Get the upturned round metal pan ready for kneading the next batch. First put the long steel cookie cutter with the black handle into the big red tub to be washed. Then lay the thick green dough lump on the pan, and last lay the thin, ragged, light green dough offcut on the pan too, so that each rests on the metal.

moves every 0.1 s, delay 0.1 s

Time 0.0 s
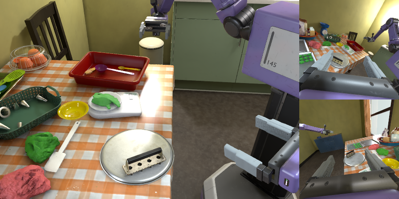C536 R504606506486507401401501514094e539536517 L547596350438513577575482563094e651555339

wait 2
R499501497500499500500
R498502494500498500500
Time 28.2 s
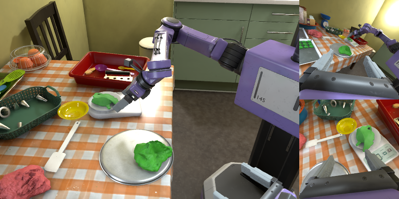C536 R471652458435574518529502596094e523610530 L547633350438513577575482563094e651592339

R472501548501519497500
R479501536501514498500
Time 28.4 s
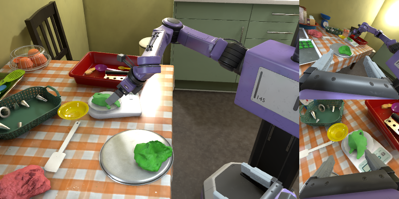C536 R465652468440576526541501591094e524611533 L547633350438513577575482563094e651592339

R485501525501510499500
R492500513
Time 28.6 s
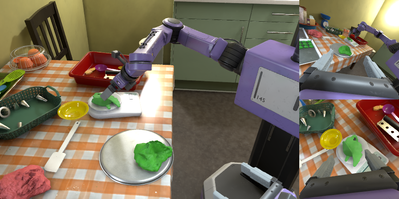C536 R461652473443577531548501587094e525612534 L547633350438513577575482563094e651592339

hold
hold
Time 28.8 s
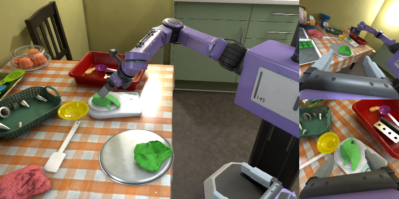C536 R458653478446577534554500584094e525612534 L547633350438513577575482563094e651592339

R501500500500500500500
hold
R500501500
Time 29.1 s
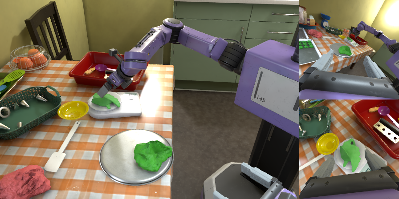C536 R458652478446577535554500584094e525612535 L547633350438513577575482563094e651592339

R497505501
R494511504
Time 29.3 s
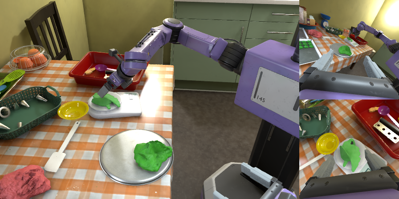C536 R458653478446577535554500584094e525612535 L547633350438513577575482563094e651592339

R489521508
R486528511
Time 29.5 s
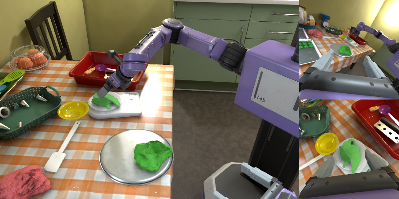C536 R458654479446577535554500584094e525613535 L547633350438513577575482563094e651592339

R486530511
R489526508
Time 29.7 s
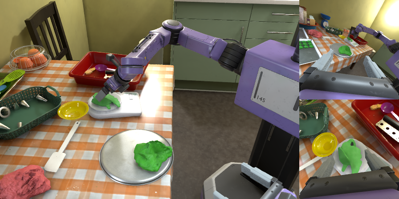C536 R454660481446577535554500584094e525614535 L547633350438513577575482563094e651592339

R493521505
R496517503
